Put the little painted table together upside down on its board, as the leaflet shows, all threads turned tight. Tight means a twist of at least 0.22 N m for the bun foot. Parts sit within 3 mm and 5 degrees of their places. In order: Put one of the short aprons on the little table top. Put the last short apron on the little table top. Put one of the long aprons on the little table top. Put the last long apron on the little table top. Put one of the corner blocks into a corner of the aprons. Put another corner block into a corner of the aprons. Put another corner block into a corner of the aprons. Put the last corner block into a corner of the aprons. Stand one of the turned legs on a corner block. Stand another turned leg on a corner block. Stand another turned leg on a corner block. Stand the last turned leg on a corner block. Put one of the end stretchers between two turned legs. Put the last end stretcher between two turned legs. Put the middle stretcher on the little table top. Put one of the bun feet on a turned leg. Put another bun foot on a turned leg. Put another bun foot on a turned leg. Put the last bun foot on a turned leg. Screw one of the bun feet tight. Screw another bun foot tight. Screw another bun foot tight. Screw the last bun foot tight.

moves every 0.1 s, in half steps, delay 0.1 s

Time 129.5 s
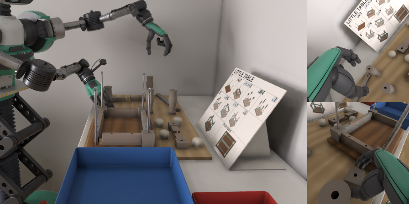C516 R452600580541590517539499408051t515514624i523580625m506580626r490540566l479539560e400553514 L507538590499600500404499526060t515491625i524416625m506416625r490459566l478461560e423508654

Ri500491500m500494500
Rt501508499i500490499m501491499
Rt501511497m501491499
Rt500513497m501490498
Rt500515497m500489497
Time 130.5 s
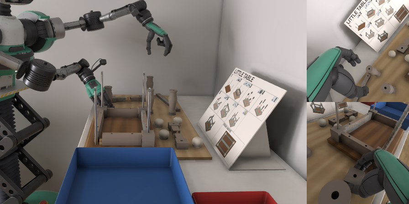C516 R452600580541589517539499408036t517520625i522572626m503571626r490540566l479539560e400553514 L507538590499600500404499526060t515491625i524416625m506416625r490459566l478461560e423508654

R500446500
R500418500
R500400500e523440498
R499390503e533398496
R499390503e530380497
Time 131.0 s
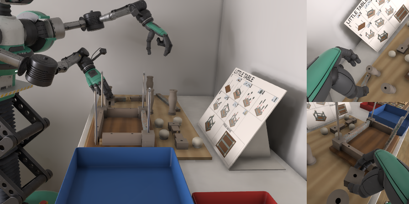C516 R452584580541590517539499408036t517520625i521573626m503571626r490540566l479539560e403546513 L507538590499600500404499526060t515491625i524416625m506416625r490459566l478461560e423508654

R500390500e518386496
R500388500e508394498
R500390500e499398498
R499390498e491396500
R501392488500496500500e483392488
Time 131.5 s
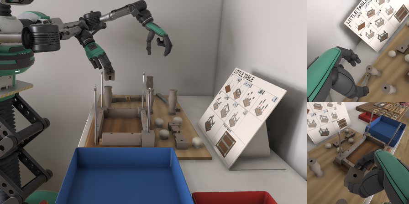C516 R452555581541589517539499408036t517520625i521573626m503571626r490540566l479539560e408517513 L508538590499600500404499526060t515491625i524416625m506416625r490459566l478461560e423508654

R503398472500490500500e474392463 Le500500500
R502418442500478500500e470410421
R503444415500468500500
R505474396500462500500
R506494389500460500500
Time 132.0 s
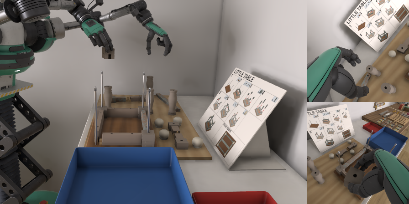C516 R452532570539589523552499415036t517520625i521573626m503571626r490540566l479539560e401494498 L507538590500600500404499526060t515491625i524416625m506416625r490459566l478461560e423507654

R505504387498460501500
R506506389498460501500e434532365
R506508389500460500500
R505506387500460500500
R505508387498460501500
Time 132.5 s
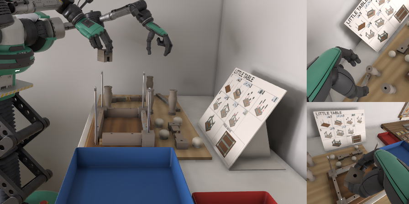C516 R454532541527590535580500440036t517520625i521573626m503571626r490540566l479539560e386502461 L508538590500600500404499526060t515491625i524416625m506416625r490459566l478461560e423507654

R508506388497460499500
R508508388499460498500
R506508389500460500500
R506506389498460501500e429522466
R508508388497460499500
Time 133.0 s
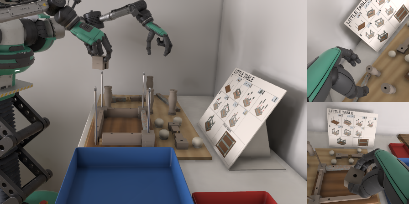C516 R455535512512589543596500473036t517520625i521573626m503571626r490540566l479539560e363514442 L507538590499600500404499526060t515491625i524416625m506416625r490459566l478461560e423507654

R508508388499460498500
R507510396499460498500
R504518428497472499500
R502528462498484501500
R500522487
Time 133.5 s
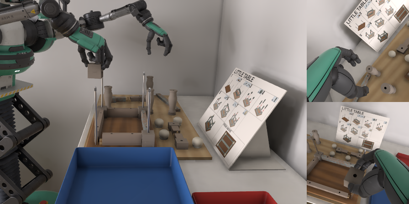C516 R456538486498589545600499507036t517520625i521573626m503571626r490540566l479539560e354518438 L507538589500600500404499526060t515491625i524416625m506416625r490459566l479461560e423508654

hold
hold
hold
R500500500499498498500
R500504500501496497500
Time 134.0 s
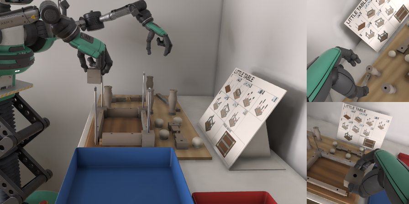C516 R456541484496590544600500510036t517520625i521573626m503571626r490540566l479539560e354519438 L507538590499600500404499526060t515491625i524416625m506416625r490459566l479461560e423508654

R499506498503494497500
R499506498505494496500
R499506498503494497500
R500506500503494497500
R501506502
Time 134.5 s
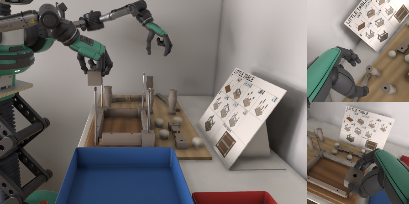C516 R456542483496589546599496515036t517520625i521573626m503571626r490540566l479539560e353521438 L507538590499600500404499526060t515491625i524416625m506416625r490459566l479461560e423508654

R500508500
R500510500
R500510500
R498510501
R498510501
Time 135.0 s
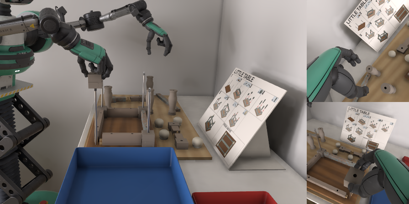C516 R456544484497588547599495516036t517520625i521573626m503571626r490540566l479539560e353522438 L507538590499600500404499526060t515491625i524416625m506416625r490459566l479461560e423508654

R500506500
R500502500
hold
hold
R500518500
R499538498
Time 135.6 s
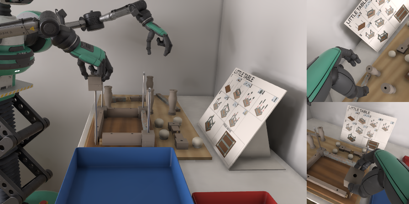C516 R456546484497588547599495516036t517520625i521573626m503571626r490540566l479539560e352522438 L507538590499600500404499526060t515491625i524416625m506416625r490459566l478461560e423508654

R497562499
R499576498t497508499m502498499e490512498
R499582498t497511498m503497499
R499580498t497515497m503495498
R497582499t499520496m502492498
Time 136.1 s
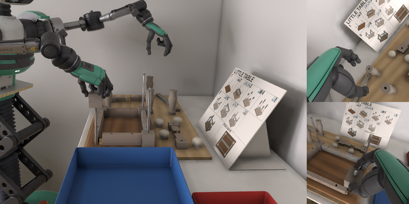C516 R456562483497588547599495516038t515520625i522573626m505573626r490540566l479539560e351525438 L508538590499600500404499526060t515491625i524416625m506416625r490459566l479461560e423508654

R499580498t500523495m500489497
R499568498500500500500t501526493m498488496
R499550498
R499526498
Rt498504499m500495499
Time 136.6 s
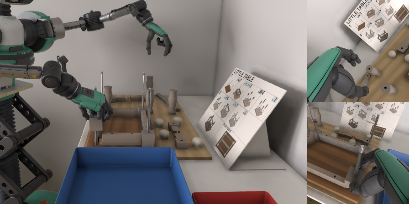C516 R456581483496588547599495516036t514522625i522574626m504573626r490540566l479539560e351531438 L507538590500600500403499526060t515491625i524416625m506416625r490459566l478461560e423508654

Rt498507499m500492499
Rt498510498m500489497
R499500498t499515497m499488496
R498504496499506503500t500519496m499488496
R498508496497512503500t501523495m500488496
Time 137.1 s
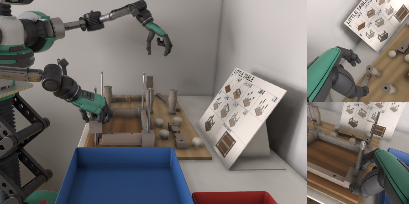C516 R456582484497588547599495516037t514520625i522573626m504572626r490540566l479539560e351531438 L508538590499600500403499526060t515491625i524416625m506416625r490459566l478461560e423508654

R498510496
R500512496498504501500
R500514496
R500514496
R501516497502500499500
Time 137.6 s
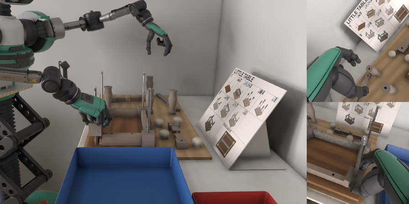C516 R456585483498589546599497510036t516521625i522573626m503572626r490540566l479539560e351532438 L507538590499600500404499526060t515491625i524416625m506416625r490459566l478461560e423508654

R501518497
R499516498
R499514498
R499516498e500498500
R501514497e503498501
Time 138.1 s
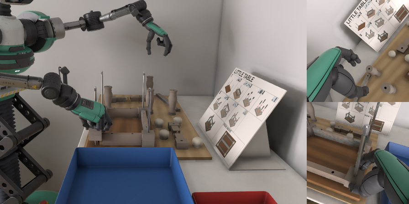C516 R456589483498588547599497510036t516521625i522573626m503572626r490540566l479539560e351533438 L507538590499600500404499526060t515491625i524416625m506416625r490459566l479461560e423508654

R501512497500500500500t496506499m501498500e503500501
Rt496509498m502496499
Rt496513497m502495499
Rt498518496m501492498
Rt499522494m500491497
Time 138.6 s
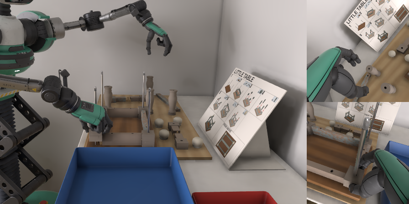C516 R456591483499588547599496510037t514520625i522572626m505572626r490540566l479539560e352533439 L507538590499600500404499526060t515491625i524416625m506416625r490459566l478461560e423507654

Rt500525494m499489497
hold
R498502501499500498500
R496502502497500497500
R498504501497502499500
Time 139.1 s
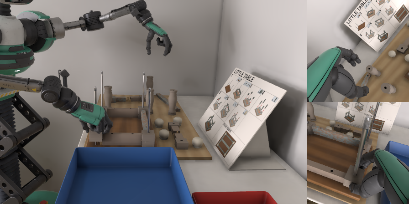C516 R456591483499588547599495510036t514521625i522573626m504573626r490540566l479539560e352533438 L507538590500600500404499526060t515491625i524416625m506416625r490459566l479461560e423507654

R499504503497502499500
R500504504
hold
R498506505500496500500
R498506505500492500500
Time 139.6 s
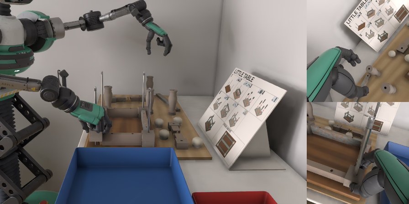C516 R456591483501589545599494509036t514522625i522574626m504573626r490540566l479539560e351532438 L507538590500600500404499526060t515491625i524416625m506416625r490459566l478461560e423507654

R497506503499496503500
R496508502499502503500
Rt498505500m500496499
R499510503t498507499m500493498
Rt498511499m500491497
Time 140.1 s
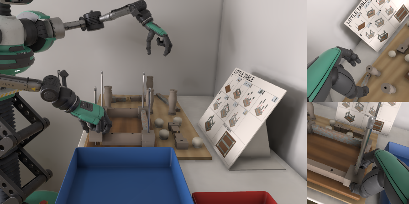C516 R456591483500589545599494511037t514521625i522574626m504573626r490540566l479539560e351532438 L507538590500600500403499526060t515491625i524416625m506416625r490459566l478461560e423507654

Rt500516497m500489496
R497506503500500500500t501520495m499488496
Rt502522495
hold
Rt497492500i500508500m500508500
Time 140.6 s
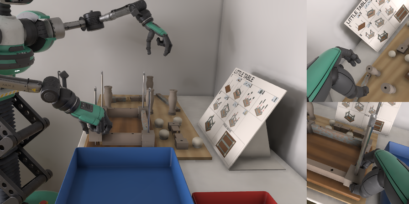C516 R456592483501589545599494510037t513521625i522573626m503572625r490540566l479539560e351533438 L507538590500600500404499526060t515491625i524416625m506416625r490459566l478461560e423507654

Rt495481498i500511500m501509500
Rt495479498i500512500m501509500
Rt498487499i500507500m501511501
Rt500502500i501500500m500513501
Rt501508501i500497500m499513501
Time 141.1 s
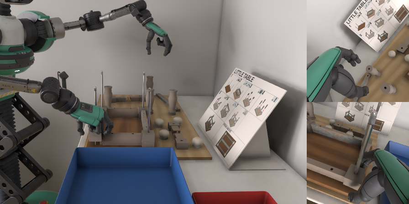C516 R456593483501589545599494510066t509501623i522585626m504580624r490540566l479539560e351533438 L507538590500600500404499526060t515491625i524416625m506416625r490459566l478461560e423507654

Rt501508501m497509501
Rm497501502
Ri500499500m497495502
hold
hold
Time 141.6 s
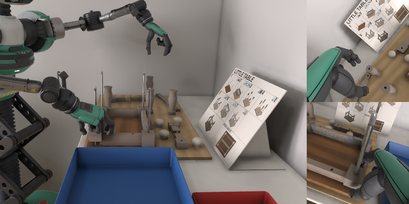C516 R456592483501589545599494510060t510510625i522582626m501589626r490540566l479539560e351533438 L507538590500600500403499526060t515491625i524416625m506416625r490459566l478461560e423507654

hold
Rm500498501
Rm499498501
Rm499498501
Rm499498501
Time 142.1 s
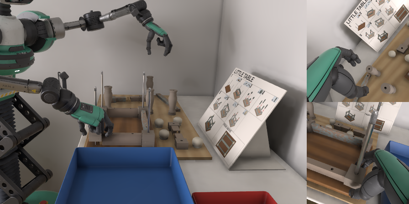C516 R456593484500589545599495510058t510510625i522582626m499584628r490540566l479539560e351533438 L507538590499600500404499526060t515491625i524416625m506416625r490459566l478461560e423507654

R500498500m499498501
Rm499498501
Rm499498500
R498498501t500501500
Ri499501500
R500494500500500504500i499501499
R501486502501498511500
R501482502501498511500t500500499
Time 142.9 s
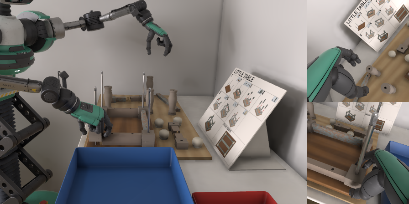C516 R455592484499589545599496510056t510511625i521583626m497581629r490540566l479539560e352533438 L507538590500600500404499526060t515491625i524416625m506416625r490459566l479461560e423507654

R500490500501500506500
Rm500499500
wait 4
R500500500
R499500498
hold
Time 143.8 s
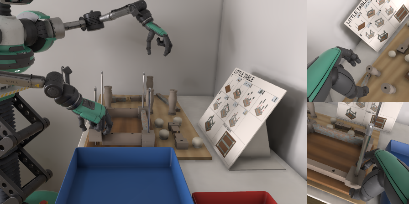C516 R455590484494589545599501511055t510511624i521583625m497580629r490540566l479539560e353532439 L507538590499600500404499526060t515491625i524416625m506416625r490459566l478461560e423507654

R500500500
hold
Rt502509500i500492500m505498498
Rt503514500i501491500m505492498
Ri500491501m505492498
Rt501507500i500492500m503493498
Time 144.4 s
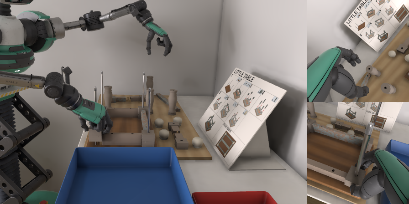C516 R455590484494589545599501511040t512520624i521576625m502575627r490540566l479539560e353532439 L507538590499600500404499526060t515491625i524416625m506416625r490459566l478461560e423507654

Rt501509500i500491500m503492497
Rt503513500i500490499m503490497
Rt504517499m502488496
Rt505521497m500488496
Rt504519497m498488496
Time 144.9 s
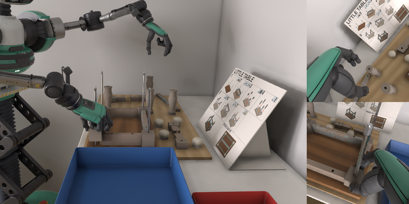C516 R456590484494589545599501511037t514521626i522573627m506573626r490540566l479539560e353532439 L508538590499600500404499526060t515491625i524416625m506416625r490459566l478461560e423507654

Rt502517497
hold
hold
R498496501500490500500
R500492500499484498500
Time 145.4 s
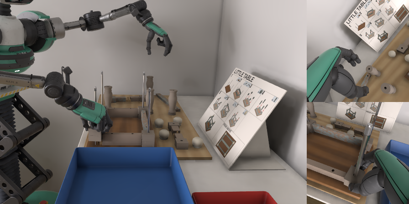C516 R456590484494589545599501512037t515521626i521574627m504572626r490540566l479539560e353532439 L508538590499600500404499526060t515491625i524416625m506416625r490459566l478461560e423507654

R501498502499488498500
R500506500
R498510501
R498512501
hold
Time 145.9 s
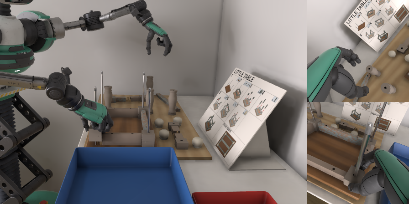C516 R456590484492589545598500519037t516521626i521574627m504572626r490540566l479539560e355533439 L507538590500600500404499526060t515491625i524416625m506416625r490459566l479461560e423507654

hold
hold
R497508499499498503500
R497506499498494501500
hold
R498504501500496500500
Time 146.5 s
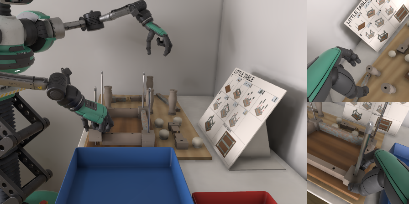C516 R456590483491589544598500521037t517521626i522574627m504571625r490540566l479539560e355533440 L507538590499600500403499526060t515491625i524416625m506416625r490459566l478461560e423507654

hold
R499506503
R499506503498496501500
R497506503498492501500
R496506502501496502500
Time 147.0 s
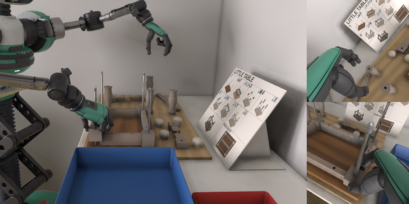C516 R456591484490589543597499524037t517521626i521574627m504571625r490540566l479539560e356534440 L507538590500600500404499526060t515491625i524416625m506416625r490459566l478461560e423507654

R497504499501502502500
R497504499
R498504501
R498506501
hold
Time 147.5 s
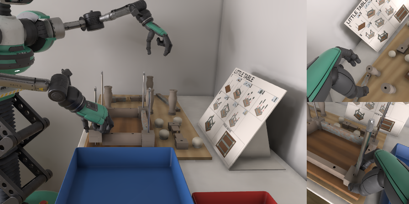C516 R456591484489589544597500524037t516520626i521574627m504571625r490540566l479539560e356534440 L507538590500600500403499526060t515491625i524416625m506416625r490459566l478461560e423507654

Rt498508496m501498500
Rt498506496
Rt497496498i500509500m500506500
Rt496481499i500511500m500509500
Rt498482499i499512500m499509500
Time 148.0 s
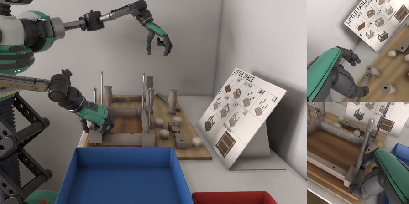C516 R456591484490589544597500524042t514517624i522577627m504573624r490540566l479539560e356534440 L507538590499600500404499526060t515491625i524416625m506416625r490459566l479461560e423507654

R498502501500500500500t498483499i500506500m499511501
Rt500495500i500499500m498513502
Rt500502501m498513501
Ri500497500m499513501
Rt500504501m500510501
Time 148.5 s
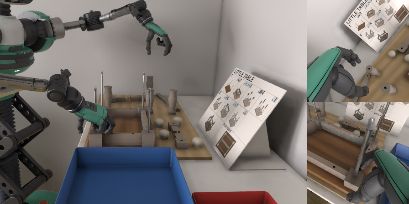C516 R455591483490589544597499524068t512501624i521583627m502585624r490540566l479539560e355534440 L507538590500600500404499526060t515491625i524416625m506416625r490459566l478461560e423507654

Rm502504502
Rm503497502
Rm503493502
Rm502492501
Rm501493501
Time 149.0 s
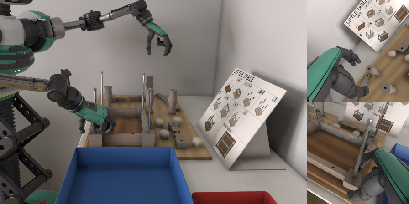C516 R456591483491589544597499523065t512504625i521582627m505586626r490540566l479539560e355534440 L507538590500600500404499526060t515491625i524416625m506416625r490459566l478461560e423507654

Rm500495500
Rm500495500
Rm501496500
hold
hold
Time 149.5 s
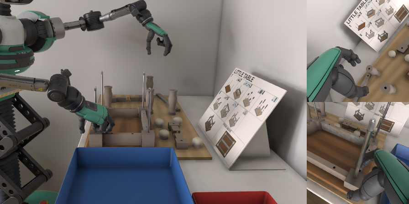C516 R456591484490589544597499524061t512504625i521582627m507579626r490540566l479539560e356534440 L507538590500600500403499526060t515491625i524416625m506416625r490459566l478461560e423507654

hold
R500504500
hold
Rm499499501
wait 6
R499494494t503500500i502505499m499507499 L496524500t500497500i500503500m500503500
R500482487t503501500i502503499 L489552501500502500500t500496500i500502500m500502500
R503462479498502501500t502502500 L481582502t501486499i500507500m500506499r500500498l500500498
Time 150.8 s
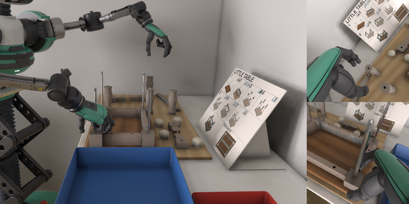C516 R456590483490589544597500524063t514504625i522584626m506581626r490540566l479539560e356534440 L507542590499600501404499526057t515490625i524417625m506417625r490459566l478461560e423508655

R500448471496506502500t501503499 L477598502500504500500t500498500i500502500m500501500r500501500l501500500
R490440454492516502500 L475606503t500503500i500499500
R481436436486526502500t500499500i500501500 L477604502500502500500r500500501l500500501e486526522
R475434428482530504500t500504500i500497499m500498499l500500499e454460486 L483584501500502500500t500503500
R473434427480532505500t500502500i500499500m500501500 L491558500
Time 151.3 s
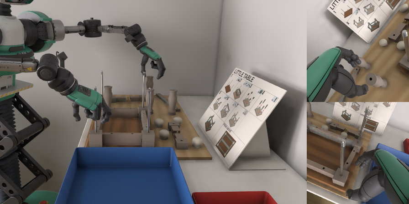C516 R454576471494592538599503510063t515506624i523585626m506584625r490540566l479539560e350529438 L501568590499600501404499529053t515487625i524419625m506419625r490460566l479461560e420517661

R474432428480532505500m500501500 L498530501
R475434428482532504500 L500510500
R475434428482532504500 L500500500
R475434428480532505500
R475434428480532505500l500500501
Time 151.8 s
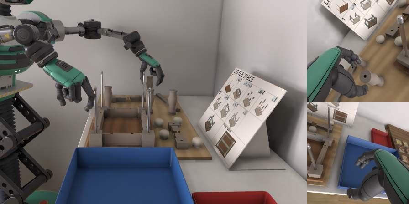C516 R447559450499598522598505479060t515509624i523584626m506584625r490540566l478539559e339522436 L500573590499600500404499529054t515488625i524419625m506419625r490460566l478461560e420519661

R475434428480532505500
R475434428480532505500
R477438431481532507500
R482448442485526505500
R486460456488520503500
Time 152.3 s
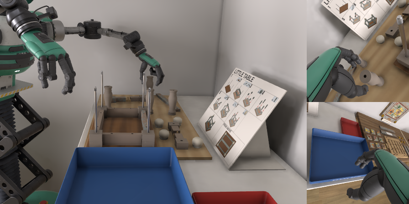C516 R440542431499600505587503450060t515509624i523584626m506584625r490540566l478539560e337518436 L500573590499600500404499529054t515488625i524419625m506419625r490460566l478461560e420519661

R494478477
R498492492496504502500
R500500500
hold
L500502500
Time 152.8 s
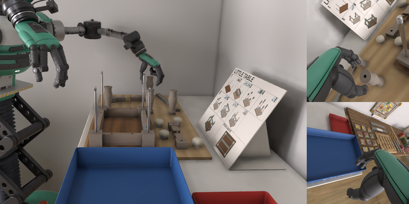C516 R439538426498600500583502444060t515509624i523584626m506584625r490540566l478539560e339517436 L500573590499600500404499529054t515488625i524419625m506419625r490460566l478461560e420519661

L500510500
L500522500
L499534503
L499540503
L501538502
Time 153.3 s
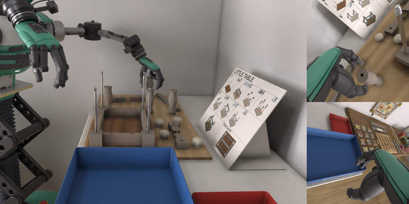C516 R439538426498600500583502444060t515509624i523584626m506584625r490540566l478539560e339517436 L500579590499600500404499530054t515488625i524419625m506419625r490460566l478461560e420520661

L500528500
L500516500
hold
hold
hold
Lt502485500i498508500m498507501
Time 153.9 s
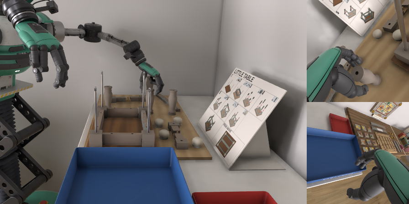C516 R439538426498600500583502444060t515509624i523584626m506584625r490540566l478539560e339517436 L500584590499600500404499530054t515488625i524419625m506419625r490460566l478461560e420522661

Lt502484500i498507501
Li498507501m498508501
Li499508500m499509500
Li499510499m500509499
Lt500498500i500510499
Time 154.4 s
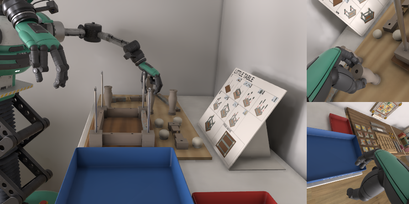C516 R439538426498600500583502444060t515509624i523584626m506584625r490540566l478539560e339517436 L500584590499600500404499530028t517473625i521429626m504430626r490460566l478461560e420522661

Lt500495499i500511498m501506499
Lt500491498i500512497m501507498
Lt500488497i499513496m500507498
Lt500485497m500506498
Lt500482496i498512496
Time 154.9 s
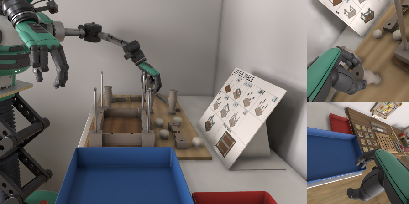C516 R439538426498600500583502444060t515509624i523584626m506584625r490540566l478539560e339517436 L500584590499600500404499530026t516477625i521435625m504436625r490460566l478461560e420522661

hold
L498494501
L498474501
L500450500
L499422498
